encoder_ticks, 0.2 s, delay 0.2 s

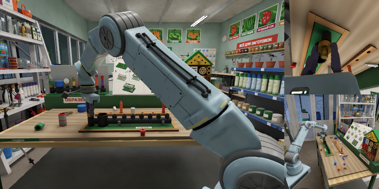R joints -14 44 -25 73 -4 80 63, 670 9 87, 0 0 -100, 99 -13 0, 29. Torso joints 449. Base. Camera 42 324 288, 67 -72 -18, -73 -69 0
1883,2546,1758,2875,2006,2955,2760,29,449,0,0,2048

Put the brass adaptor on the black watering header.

1804,2571,1588,2902,2121,2976,3261,18,449,0,0,2048
